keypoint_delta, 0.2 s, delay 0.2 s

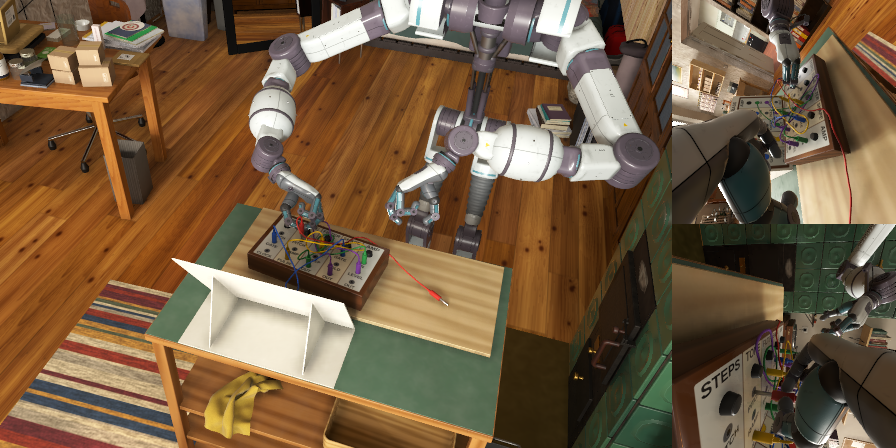R -48 1118 1259, -2 52 -85, 99 -8 -8, 0, tips 24 42 133, 28 69 136, 9 56 78. L 253 1038 1210, 3 86 -50, 100 0 6, 35, tips 23 -20 140, 23 -96 141, 9 -54 93. Base. Camera 2044, 3 66 75, 100 -4 0

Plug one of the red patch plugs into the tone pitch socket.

R500507500t502509496i502491495m500500500 L500500500504500500495500500t499500500i500500500m500500500 B500500500
